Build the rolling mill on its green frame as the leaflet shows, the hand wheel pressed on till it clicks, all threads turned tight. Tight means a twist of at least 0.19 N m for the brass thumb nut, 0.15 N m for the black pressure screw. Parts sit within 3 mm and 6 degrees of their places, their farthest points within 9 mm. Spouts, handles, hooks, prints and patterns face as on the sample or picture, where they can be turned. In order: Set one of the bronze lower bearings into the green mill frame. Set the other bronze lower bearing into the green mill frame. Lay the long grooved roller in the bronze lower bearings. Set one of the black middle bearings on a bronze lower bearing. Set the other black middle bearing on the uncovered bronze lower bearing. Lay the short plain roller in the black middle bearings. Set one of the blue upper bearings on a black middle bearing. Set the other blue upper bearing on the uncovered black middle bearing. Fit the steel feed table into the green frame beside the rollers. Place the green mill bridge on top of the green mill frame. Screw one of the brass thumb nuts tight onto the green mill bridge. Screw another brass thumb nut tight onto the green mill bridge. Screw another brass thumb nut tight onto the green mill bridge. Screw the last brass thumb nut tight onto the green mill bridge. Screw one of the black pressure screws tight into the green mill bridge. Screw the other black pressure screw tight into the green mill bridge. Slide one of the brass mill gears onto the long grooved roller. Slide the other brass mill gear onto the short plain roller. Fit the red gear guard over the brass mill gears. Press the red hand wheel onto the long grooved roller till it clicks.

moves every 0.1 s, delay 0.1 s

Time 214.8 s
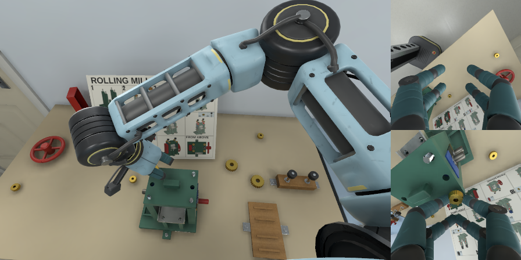C551 R478607311524592530421501561016t519484630i519516630m481504626r481495626e536535317 L387588271500600500427500569035t518526631i519475631m481474631r481526631e380550198

R504499492501579500500
R502499492500579500500e498510501
R501499492500579500500
R499499493500579500500
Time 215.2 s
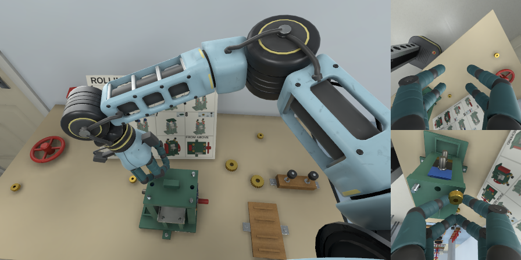C551 R480607308539592501495501600016t518484630i519516630m481504626r481495626e532539317 L387588271500600500427500569035t518526631i519475631m481474631r481526631e380550197

R497499494500579500500
R496499495500579500500
R495499496500579500500
R494499498500579501500e540495508
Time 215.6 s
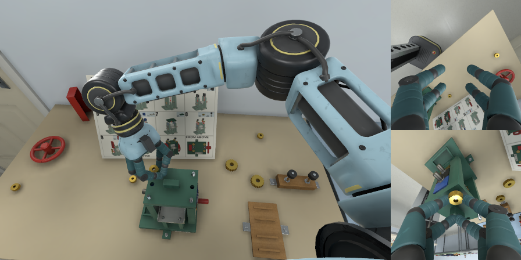C551 R478607305527592471572500569016t518484630i519516630m481504626r481495626e538541319 L387588271500600500427500569035t518526631i519475631m481474631r481526631e380550198

R493499499500579501500e544491506
R493498501500579501500
R494498503500580501500
R494498505500580501500
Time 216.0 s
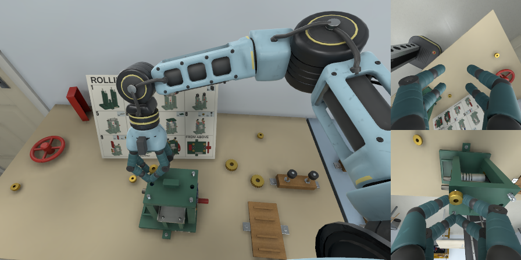C551 R475607304496592462600500490016t518484630i519516630m481504626r481495626e550539322 L387587271500600500427500569035t518526631i519475631m481474631r481526631e380550198

R495498506500579501500
R496498507500579501500
R498498508500579502500e508451484
R499498509500579502500e491440477
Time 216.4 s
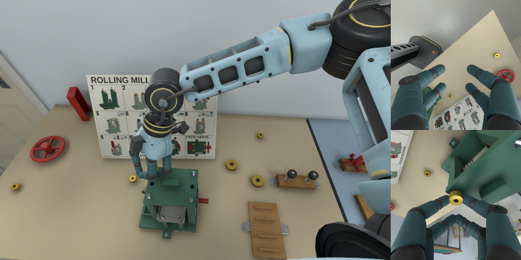C551 R472607306469593479557500417016t518485630i519517630m481504626r481495626e561532321 L387587272500600500427500569035t518526631i519475631m481474631r481526631e380550198

R501498508500578502500
R503498508500578502500
R505498508500574502500t501526486i499460472m500472479r500528479
R505498505501554502500t500510496i500484493m500490494r500511494
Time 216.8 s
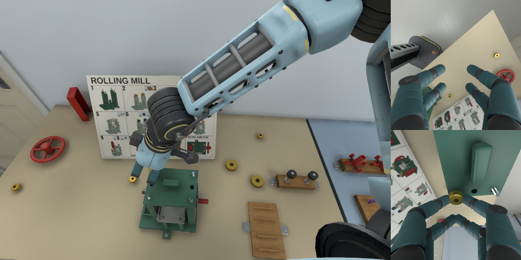C551 R471607309463592510474501403016t518485630i519517630m481504626r481495626e556514312 L387588272500600499427500569035t518526631i519475631m481474631r481526631e380550198

R504498503501531501500t500499500i500501500m500501500r500499500
Rt499497500i500503500m500503500r500497500
Rt500495500i500504500m500504500r500495500
Rt500493500i500506500m500511502r500490502
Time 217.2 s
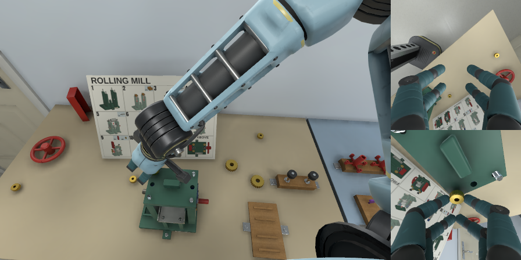C551 R473607310469592524441501419022t518482630i519521631m481507627r481492627e548507306 L387588271500600500427500569035t518526631i519475631m481474631r481526631e380550198

Rt500495500i500506500m500513503r500488503
Ri500503500m500512503r500489503
R501500498500496501500i500499501m500508503r500492503
R501497496501476503500m500505502e517504506
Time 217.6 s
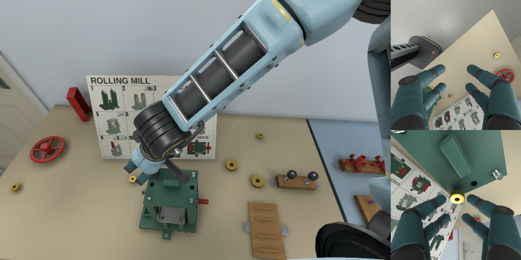C551 R472607310469592524441501419033t518477631i519526631m481519630r481481629e548507306 L387588271500600500427500569035t518526631i519475631m481474631r481526631e380550197

R501494494501454505500i500498500r500497501e537517517
R501492493501438505500e554545532
R501492494501432504500m500501500e555563536
R503494495500429502500
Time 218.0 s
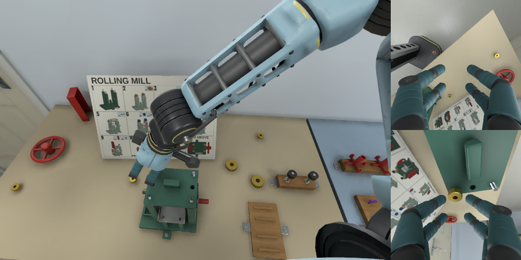C551 R472605308458591507484500401031t518477631i519524631m481523631r481477631e557511311 L387588271500600500427500569035t518526631i519475631m481474631r481526631e380550198

R504497495500425502500
R504498493499422501500
R505499493499420502500
R506499493499420502500
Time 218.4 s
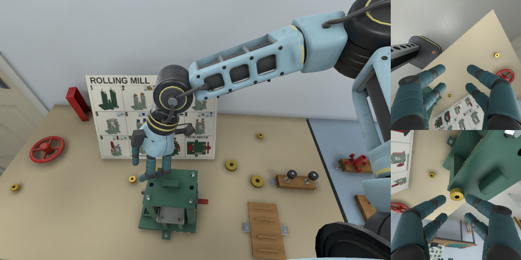C551 R472604306467591475560500420031t518477631i519524631m481523631r481477631e565531319 L387587271500600500427500569035t518526631i519475631m481474631r481526631e380550197

R507499494499420502500
R508499496499420501500
R508499498499420500500e446507496
R508499499499421500500e445500492
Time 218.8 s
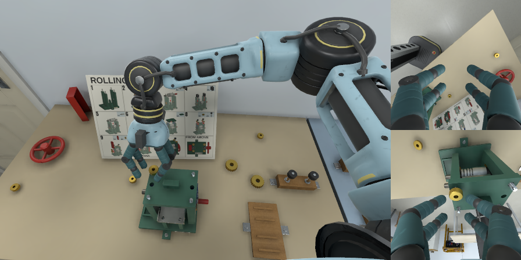C551 R475604304498590457600500494031t518477631i519524631m481523631r481477631e554541322 L387588271500600500427500569035t518526631i519475631m481474631r481526631e380550197

R508498501500421500500e448496489
R507499502500421500500e454495487
R507499504500421500500
R506499505500421500500
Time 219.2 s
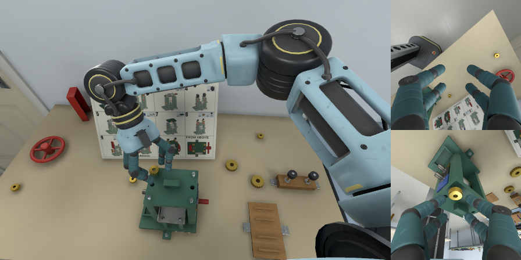C551 R478604305531590470569501572031t518477631i519524631m481523631r481477631e539541319 L387588271500600500427500569035t518526631i519475631m481474631r481526631e380550197

R504499506501421500500e475482487
R502499506501421499500e483477488
R500499507501421499500e491477491
R499499506501421499500e502481496
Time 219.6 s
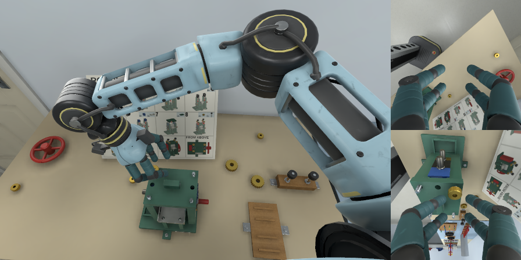C551 R479604308543590505489500599031t518477631i519524631m481523631r481477631e530537315 L387588271500600500427500569035t518526631i519475631m481474631r481526631e380550197

R498499505500421499500e511483500
R497501504500421499500e519485503
R496504503500421499500
R495506502500421500500
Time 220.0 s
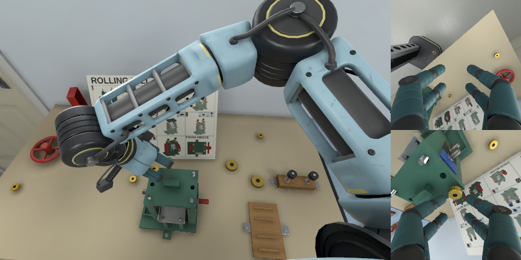C551 R478604311524590536417500556031t518477631i519524631m481523631r481477631e532531315 L387588271500600500427500569035t518526631i519475631m481474631r481526631e380550197

R495507500500422500500t500501500i500498500m500498500r500502500
R496505498500439500500t500511500i500489500m500489500r500511500
R498503497501462500500t500506499i500490498m500490498r500510498
R500501498t501500500i500499500m500499500r500501500
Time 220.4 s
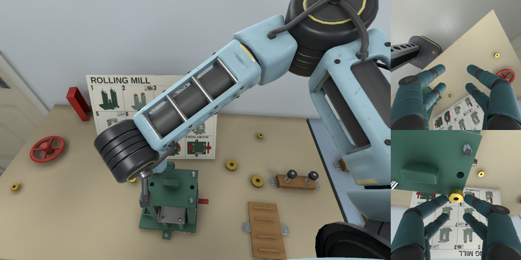C551 R475606311492590543402500482021t518482631i519519631m481518631r481482631e543529317 L387587271500600500427500569035t518526631i519475631m481474631r481526631e380550197

Rt501499500m500496500r500504500
Rt500514495i500478491m500480491r500519492
Rt500528486i500459475m500462475r500538476
Rt500535478i500452461m500458462r500542463
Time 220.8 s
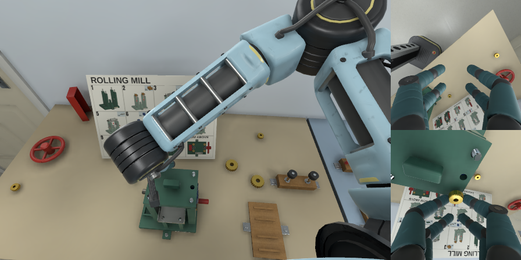C551 R475606311488590543404500472018t519483630i519517630m481506627r481493628e546529318 L387588271500600500427500569035t518526631i519475631m481474631r481526631e380550197

Rt500533479m500465468r500535468
Rr500535469
Rm500466470
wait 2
R503499500499524500500
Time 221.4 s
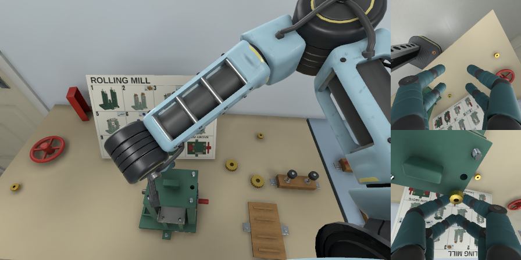C551 R475606311488590543404500473016t519485629i519517630m481504626r481495626e546529318 L387588271500600500427500569035t518526631i519475631m481474631r481526631e380550197

R505499500499548500500
R507499499500567500500
R507499497500574500500
R507499496501577500500
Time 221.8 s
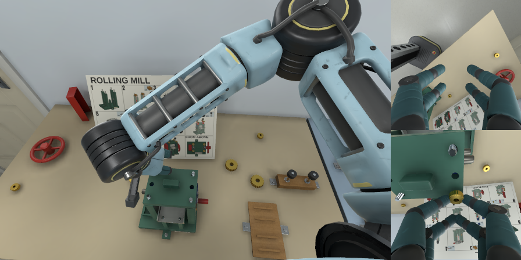C551 R476607311509590542402500521016t519485629i519516630m481504626r481495626e539530317 L387587271500600500427500569035t518526631i519475631m481474631r481526631e380550198

R506499495500578500500
R505499494500579499500e479514495
R503499494500579499500
R502499493501579499500
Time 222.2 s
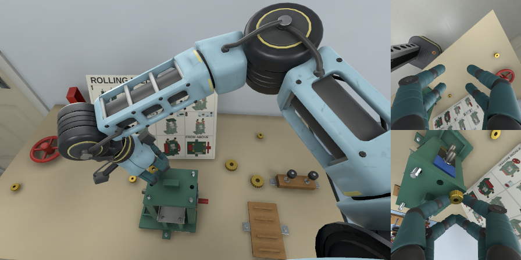C551 R479607309538590521451500587016t519484629i519516630m481504626r481495626e530535315 L387588271500600500427500569035t518526631i519475631m481474631r481526631e380550198

R500499493501579500500
R499499494501579500500
R498499495500580500500
R496499496500580500500e531506512
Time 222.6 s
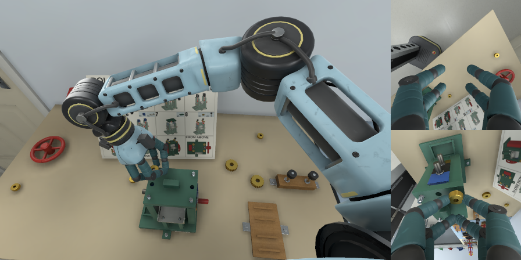C551 R479607306541590485534500594016t519485629i519516630m481504626r481495626e530539316 L387588271500600500427500569035t518526631i519475631m481474631r481526631e380550198

R495499497500580500500e538501512
R495499498500579500500e544497511
R495499500500579501500e549493509
R494499501500580501500e552490506
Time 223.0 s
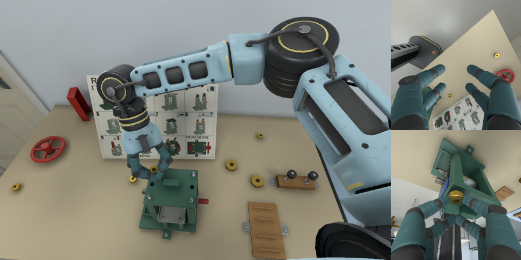C551 R477607304516590460593499536016t518485629i519516630m481504626r481495626e541541320 L387588271500600500427500569035t518526631i519475631m481474631r481526631e380550198

R495499503500580501500e552485502
R495499505499580501500e548478497
R496499506499580501500
R497499507499579502500
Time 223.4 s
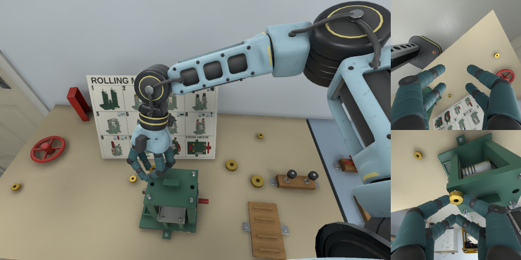C551 R474607304480591463588500452016t518485629i519517630m481504626r481495626e557536322 L387588272500600500427500569035t518526631i519475631m481474631r481526631e380550198

R498499507500579502500
R500498507500576502500t500532481i500452460
R501498506500572502500e454413446
R501498505499569502500e421407415
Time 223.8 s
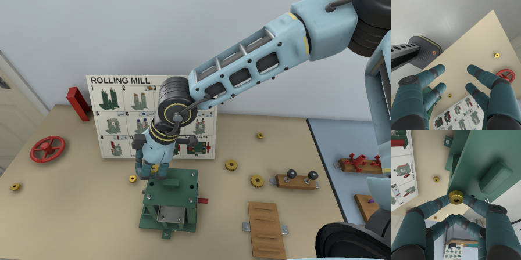C551 R471607307458591492521501402016t518485629i519517630m481504626r481495626e561520316 L387588272500600500427500569035t518526631i519475631m481474631r481526631e380550198

R503498505499568501500e396418380
R505499505500559501500t500519491i500469482m500478485r500522485e404448379
R505499504501541501500t500503499i500498499m500498499r500502499e435477413
Rt500499499i500503500m500502500r500498500e468495455
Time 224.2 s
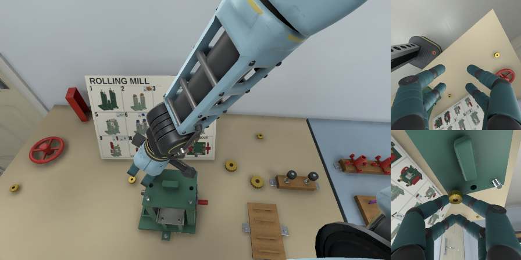C551 R472607308462590519454500411016t518483630i519516630m481505626r481495627e534494285 L387588271500600499427500569035t518526631i519475631m481474631r481526631e380550197

Rt500498499i500505500m500504500r500496500
R504500502t500498499i500506500m500504500r500496500
R503500501
Rt500501500i500503500
